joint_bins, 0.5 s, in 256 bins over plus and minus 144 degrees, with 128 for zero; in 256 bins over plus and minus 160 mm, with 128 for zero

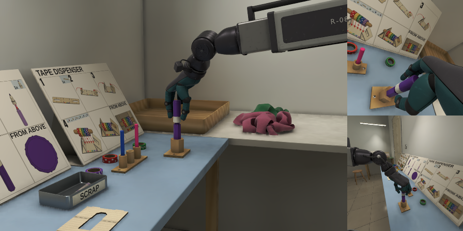R joints 20 81 59 -20 -49 34, 635 -252 922, -1 0 -100, 70 -71 -1, 35, tips 15 23 122, 24 72 123, 6 73 123, -8 32 78, -18 32 70. Torso joints 707. Base. Camera 516 857 1117, 12 -98 -17, -99 -12 -1

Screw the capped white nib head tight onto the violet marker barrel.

137 129 156 169 119 54 96 128 128 128 128 128 128 128 128 128 128 128 128 128 128 129 128 128 128 128
